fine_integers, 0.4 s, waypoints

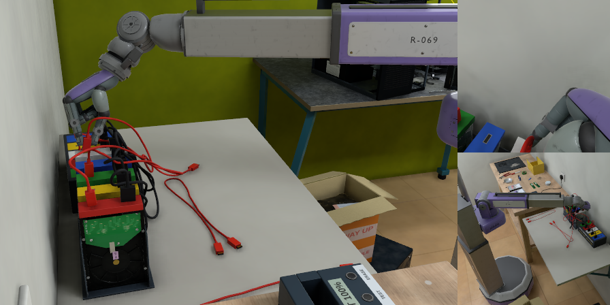R 710 -469 189, 14 34 -93, 94 -33 2, 0, tips 14 37 122, 16 61 122, 7 33 70, -8 29 64, -17 31 57. Base. Camera 1020 436 604, -52 -74 -43, -82 57 2
70970,-46916,18921,-23645,-16847,-4766,0,1409,3739,12234,1634,6079,12203,668,3255,7007,-774,2869,6399,-1708,3064,5682,0,0,0

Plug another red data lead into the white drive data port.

71012,-46841,18560,-23346,-15924,-3824,0,1842,6219,11174,1976,3986,11528,714,3250,7009,-870,2906,6337,-1615,3078,5696,7,-15,-1
